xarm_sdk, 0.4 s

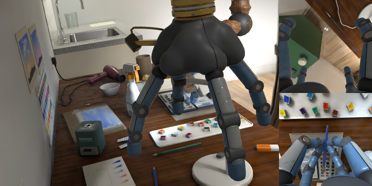R 459 18 72, 1 8 -100, 69 -72 -5, 8, tips 0 -14 177, 14 3 177, 2 14 177, -13 -3 176. L 680 662 288, 0 0 -100, 0 -100 0, 195, tips 0 110 179, 110 0 179, 0 -110 179, -110 0 179. Base. Camera 848 1082 526, -17 -93 -34, -97 22 -12
right.set_servo_cartesian([458.9, 17.9, 72.0, -177.0, -3.4, 43.7])
right.set_gripper_position(33)
right.move_thumb(0.0, -13.6, 177.0)
right.move_index(14.1, 2.7, 177.1)
right.move_middle(2.2, 13.6, 177.3)
right.move_ring(-13.3, -3.1, 176.4)
left.set_servo_cartesian([679.9, 661.8, 288.2, 180.0, 0.1, 0.0])
left.set_gripper_position(850)
left.move_thumb(0.0, 109.7, 178.8)
left.move_index(109.8, 0.0, 178.8)
left.move_middle(0.0, -109.8, 178.8)
left.move_ring(-109.8, 0.0, 178.8)
base.move(0.0, 0.0, 0.0)

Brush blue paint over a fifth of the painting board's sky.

right.set_servo_cartesian([502.4, -25.1, 127.9, -167.8, -14.2, 40.6])
right.set_gripper_position(0)
right.move_thumb(0.0, 2.5, 166.8)
right.move_index(-9.9, -7.4, 161.0)
right.move_middle(-2.9, -10.8, 161.1)
right.move_ring(7.7, 7.0, 162.4)
left.set_servo_cartesian([680.0, 661.6, 288.2, 180.0, 0.1, 0.0])
base.move(0.0, -0.1, 0.0)
